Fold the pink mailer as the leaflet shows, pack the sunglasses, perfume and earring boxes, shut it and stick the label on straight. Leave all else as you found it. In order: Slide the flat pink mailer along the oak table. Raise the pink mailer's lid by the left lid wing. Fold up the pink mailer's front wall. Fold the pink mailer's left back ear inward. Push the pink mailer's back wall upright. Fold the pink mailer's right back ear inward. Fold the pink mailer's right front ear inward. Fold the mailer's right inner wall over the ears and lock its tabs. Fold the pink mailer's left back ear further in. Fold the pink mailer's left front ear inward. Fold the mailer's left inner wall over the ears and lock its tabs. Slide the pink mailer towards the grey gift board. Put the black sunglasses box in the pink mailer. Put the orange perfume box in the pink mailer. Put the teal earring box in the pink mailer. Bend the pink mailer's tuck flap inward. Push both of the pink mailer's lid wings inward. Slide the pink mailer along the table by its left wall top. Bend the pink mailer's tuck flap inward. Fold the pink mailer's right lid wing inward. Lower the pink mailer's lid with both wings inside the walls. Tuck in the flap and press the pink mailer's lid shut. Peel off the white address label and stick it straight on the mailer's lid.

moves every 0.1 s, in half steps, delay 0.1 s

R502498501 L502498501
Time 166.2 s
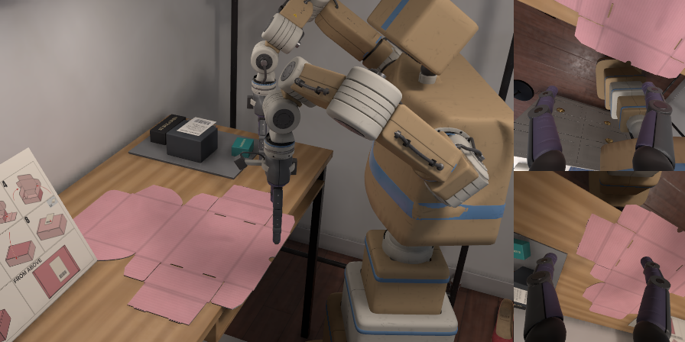C529 R509682599500600500501500400126t500426646i500574647e537598645 L516677510500600500498500600126t500575646i500426647e547594466

B499503497
B498512487
B496525475
B493537463
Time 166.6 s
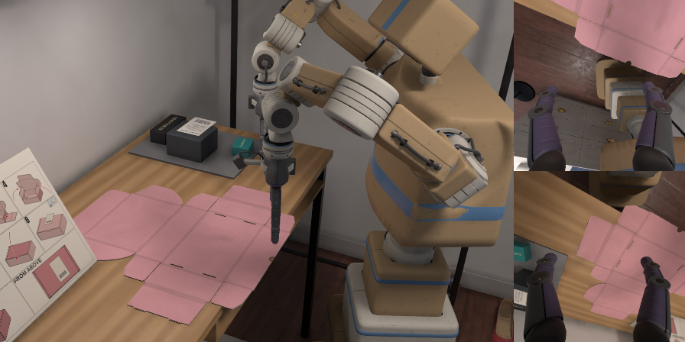C529 R511682599500600500499500400126t500426646i500574647e539598643 L515677510500600500501500600126t500575646i500426647e546594465

B492546453
B492552447
B491558442
B490560439
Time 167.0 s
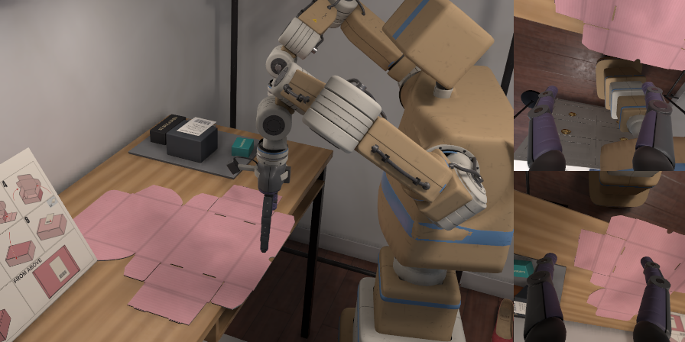C529 R521682590500600500483500402126t500426646i500574647e557598629 L511677501500600500517500599126t500575646i500426647e533594452

B490560439
B491556443
B492550450
B493540461
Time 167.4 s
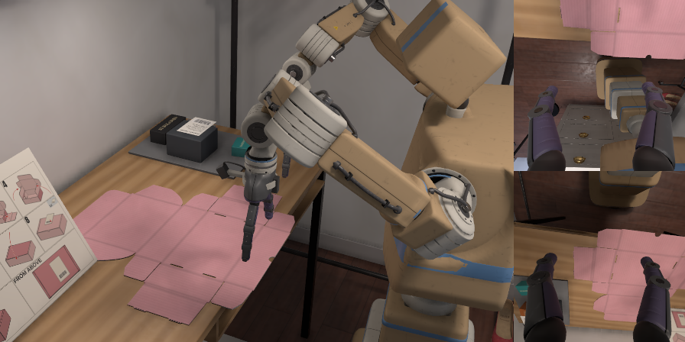C529 R530682580500600500468500405126t500426646i500574647e570598616 L506677493500600500532500595126t500575646i500426647e522594444

B495529472
R505498504 B497516484
hold
hold
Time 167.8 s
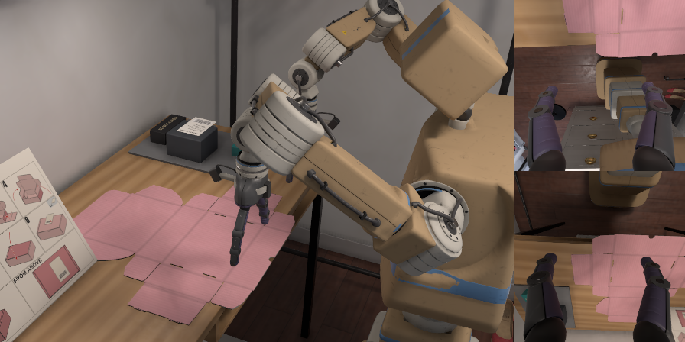C529 R533682576500600500461500408126t500426646i500574647e577598606 L503677491500600500538500592126t500575646i500426647e514594439

hold
hold
hold
hold
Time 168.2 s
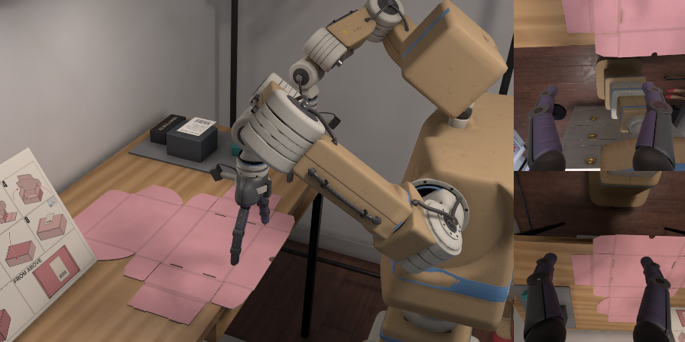C529 R533682575500600500461500408126t500426646i500574647e577598606 L503677491500600500538500592126t500575646i500426647e514594438

hold
hold
R503510499e485540511 L503508499e482532502
R503526499e472578522 L503526499e467568502
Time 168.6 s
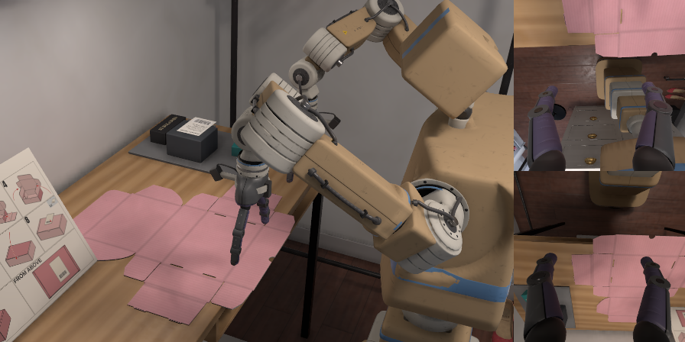C529 R533683576500600500462500408126t500426646i500574647e576601607 L504678491500600500538500592126t500575646i500426647e513596438

R502536501e479580516 L500538500e466582504
R502534501e489556506 L502534501e479568505
R503520499e496528499 L504520500e492536503
hold
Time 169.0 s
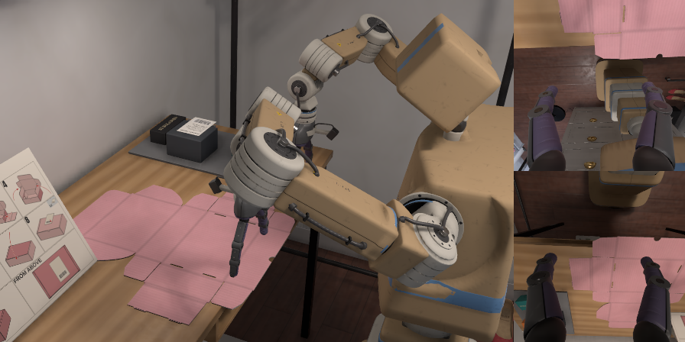C529 R533689576500600500461500408126t500426646i500574647e573612610 L503685491500600500538500592126t500575646i500426647e509608438

hold
hold
hold
hold
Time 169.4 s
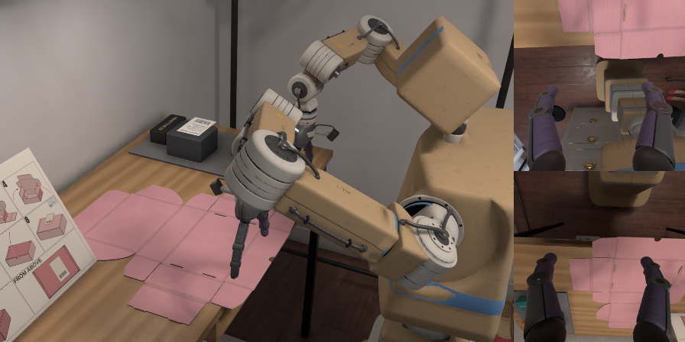C529 R533690576500600500461500408126t500426646i500574647e573613609 L503685491500600500538500592126t500575646i500426647e509610438

R477506510499502508500t500510500i500490500e502498501 L492502503504482501500t500489500i500511500e504494501
R448514525498504516500t500512500i500488500e504496501 L479506509506462502500t500488500i500512500e507488498
R417524539498508527500t500511500i500489500e499512508 L464510516510438502500t500489500i500511500e511484500
R392532548497510535500t500508499i500490499e492532514 L454514519514422503500t500492499i500510499e508486501
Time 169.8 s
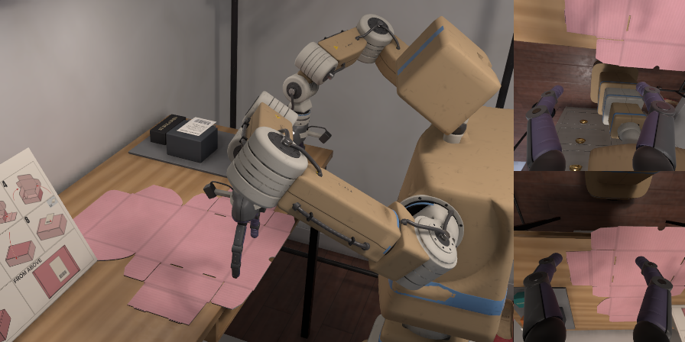C529 R522693580490599499459495409109t500437646i500562647e573613610 L499687493499600504513496599109t500563646i500438647e510607438

R381536555496510539500t500506500i500489500e487544518 L449516521515414506500t500494500i500511500e500502500
R375538557497512542500t500505500i500489500 L448516523517410506500t500495500i500511500e488518504
R375538557499512542500t500506500i500488500 L448518525518408505500t500494500i500512500e483526506
R381536555498512540500t500507500i500489500 L446518522518410503500t500493500i500512500
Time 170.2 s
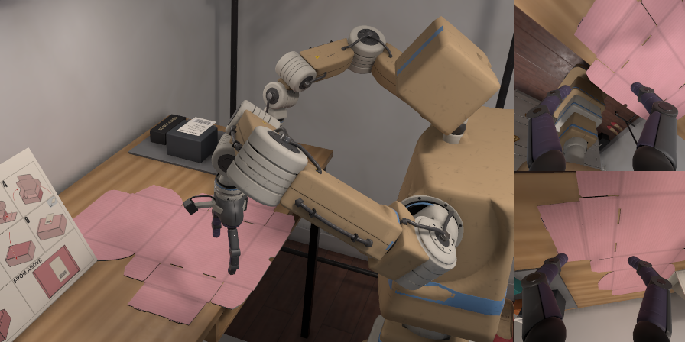C529 R495701592464593499455482413089t500444646i500550647e570623613 L487691498491599512451485586089t500555646i500450647e509609439

R401530546498510533500t500508500i500489500 L449518521522410500500t500492500i500512500
R429522535500508528500t500508500i500490500 L449516521525412497500t500492500i500505500
R461508517t500508500i500495500 L449516521527414495500t500492500i500505500
Rt500508500i500496500 L448518523528412494500t500492500i500504500
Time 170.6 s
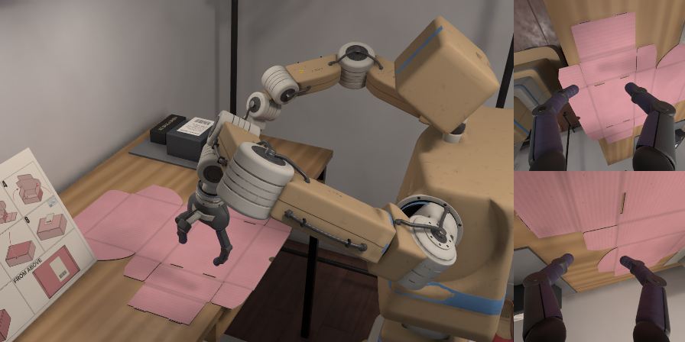C529 R479706599449586500454473415069t500453646i500539647e567631613 L477695502484597519413478543070t500547646i500460647e506615439

R500498500500500504500t500508500 L448518523528412494500t500492500
Rt500498500i500497500 L448518523529412492500t500500499i500505500
Rt500503499i500489498 L448518523531414491500t500493499i500516497
Rt500503500i500499500 L448518523535418488500t500496500i500505499
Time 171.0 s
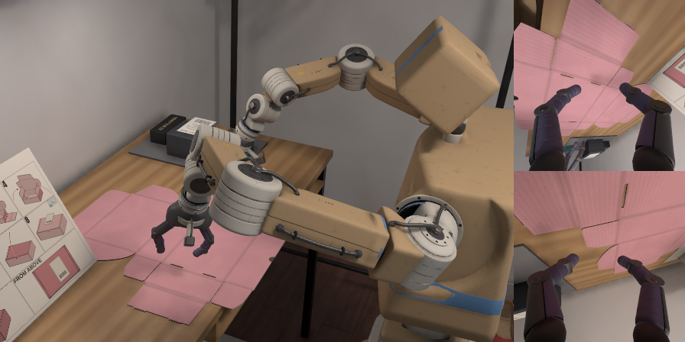C529 R478706599447585500455472415061t500459646i500536647e567632613 L465699508476594525404482477059t500540646i500465647e502623440

Rt500507499i500494499 L449518521538418485500t500489499i500510498e488540508
Rt500503500i500505500 L447518521539418483500t500500501i500492501e489542511
Ri500504500 L448516523539420483500i500492501e489550511
L451516522538424485500e491548518
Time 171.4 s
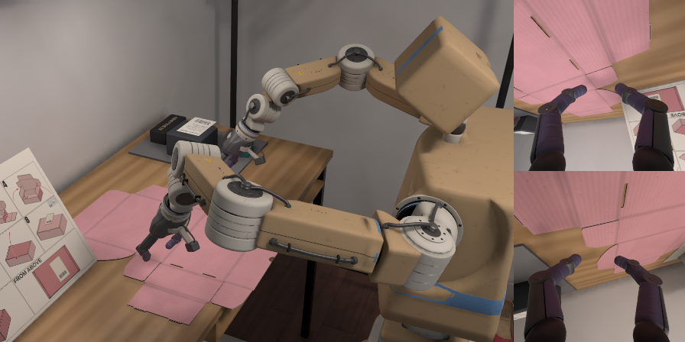C529 R478706599447585500455472415053t500464646i500533646e567632613 L452704513469589534440510420050t500535646i500468646e499634442

L461514517530436488500t500502500
L473508513523452491500
L486502508514474497500
hold
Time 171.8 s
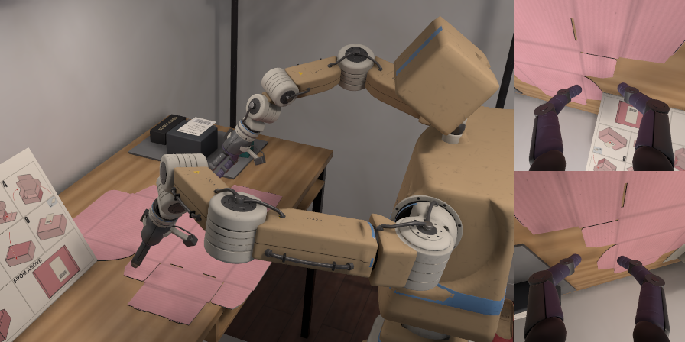C529 R478706599447585500455472415055t500464646i500535646e567632613 L445707516462585536473528408055t500537646i500465646e498639444

hold
L504498500500500500500
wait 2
L503496499
R504496500 L503494499
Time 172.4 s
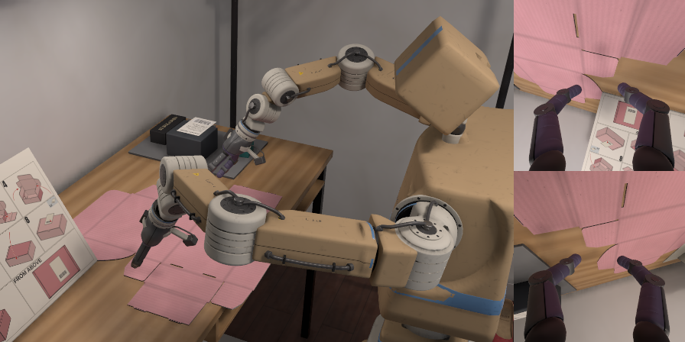C529 R478706599447585500455472415055t500464646i500536646e567632613 L445707517462585537474528408055t500537646i500465646e498640444

R505494498 L505492498
R505494498
hold
hold
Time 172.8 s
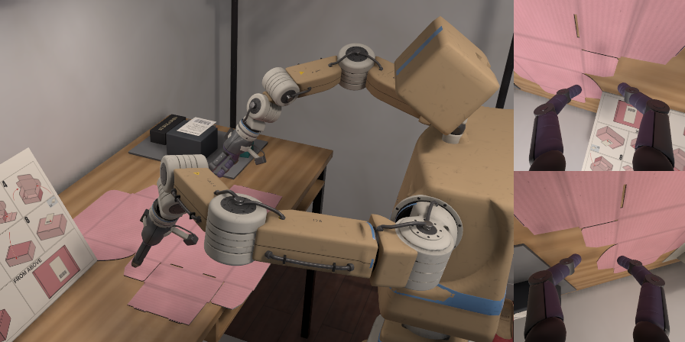C529 R479706599447585500455472415055t500464646i500536646e568632613 L445706516462585537473528408055t500537646i500465646e498639444

R502518501 L499518497
R499538502 L496538499
R497552503 L494552498
R497552503 L496552499
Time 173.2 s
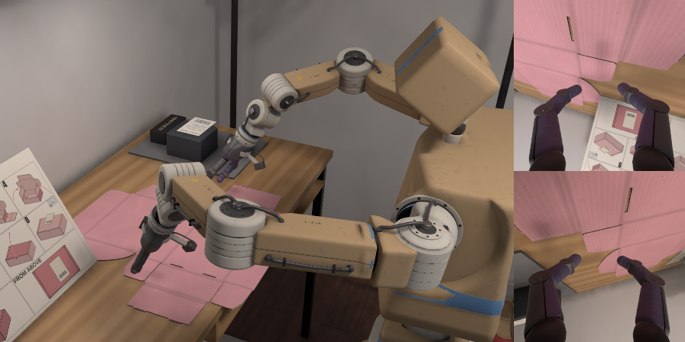C529 R478713600447585500455472415055t500464646i500536646e566636613 L444713516462585537474528408056t500537646i500465646e498643444

R501542498 L503542499
R505526493 L511524500
R513510483 L520510503
R522504476e499496497 L530504505e499506504
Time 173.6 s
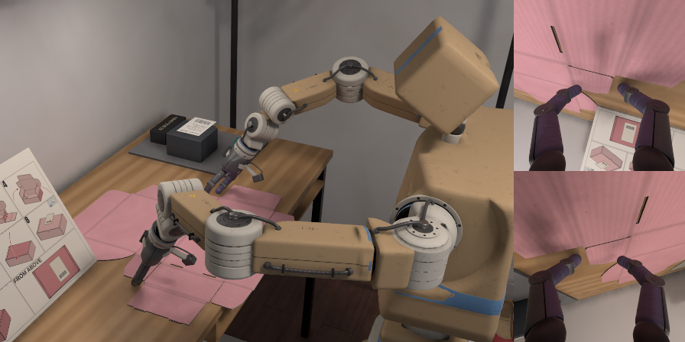C529 R478719598447585501455472415055t500464646i500536646e566640613 L445719517461585537473528408055t500536646i500465646e498647444

R538504480 L544504504e500502496
R555502485498502499500t500498501 L556504498501502498500
R569502488 L566504495
R575502490t500496501 L569504494501502498500t500502500
